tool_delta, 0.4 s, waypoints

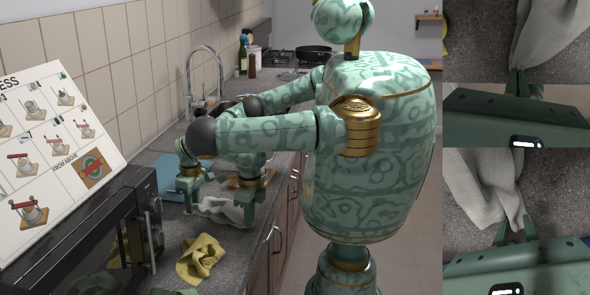R -118 713 1196, 0 100 -1, -47 -1 -88, 29. L 58 700 1085, -1 100 0, 50 0 87, 2. Base. Camera 726, -1 39 92, 100 4 0

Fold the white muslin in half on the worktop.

R500499503501499500508 L501500500500500500498 B500500500
